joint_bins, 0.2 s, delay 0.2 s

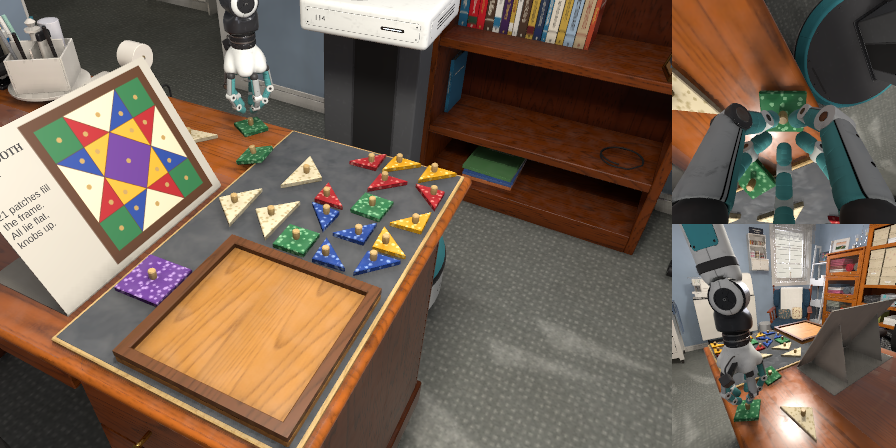R joints 33 24 142 0 14 -126, 322 -171 67, 0 0 -100, -5 100 0, 28, tips 0 -22 147, 21 -7 147, 13 18 146, -13 18 146, -21 -7 147. Torso joints 686. Base. Camera 1369 548 704, -71 -33 -63, -42 91 1

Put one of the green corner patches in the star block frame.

128 138 125 128 121 128 30 128 129 128 127 128 128 126 126 128 130 126 128 129 128 128 128 128 128 128
